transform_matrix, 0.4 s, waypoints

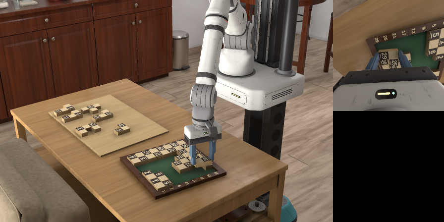R 539 330 57, 0 0 -100, 96 -29 0, 54. Base. Camera 1389 1277 835, -54 -72 -43, -80 60 -2
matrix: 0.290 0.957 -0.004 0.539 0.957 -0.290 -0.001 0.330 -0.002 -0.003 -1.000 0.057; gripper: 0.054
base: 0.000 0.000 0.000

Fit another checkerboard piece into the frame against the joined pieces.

matrix: 0.141 0.990 -0.005 0.530 0.990 -0.141 -0.001 0.349 -0.002 -0.005 -1.000 0.049; gripper: 0.045
